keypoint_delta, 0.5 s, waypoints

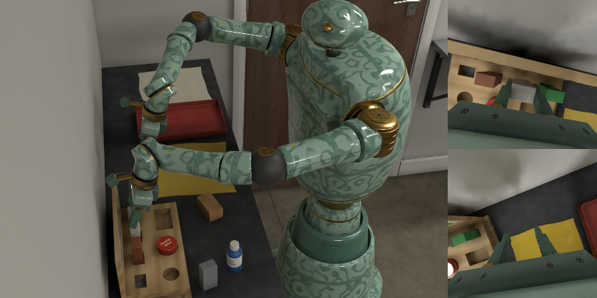R -234 1065 1335, -30 95 0, -3 -1 100, 50. L -238 1100 1084, -29 96 -6, -19 1 98, 40. Base. Camera 2047, 0 63 78, 100 0 0

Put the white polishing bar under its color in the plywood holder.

R501500500 L500503500500500495498500506 B500500500
